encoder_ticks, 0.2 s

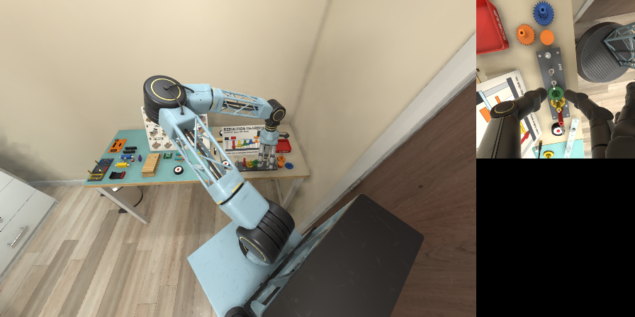R joints -11 61 -84 126 -114 -70 -59, 384 -370 937, -3 3 -100, -65 75 4, 29, tips 0 -27 176, 30 124 157, 0 25 178, -30 125 157. Torso joints 488. Base. Camera -1 155 1635, 50 -41 -77, -63 -78 0
1918,2740,1094,3486,756,1253,1372,29,0,-27,176,30,124,157,0,25,178,-30,125,157,488,0,0,2048

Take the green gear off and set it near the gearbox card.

1878,2749,1116,3498,778,1270,1331,30,0,-28,176,30,124,158,0,26,178,-30,124,157,488,0,0,2048
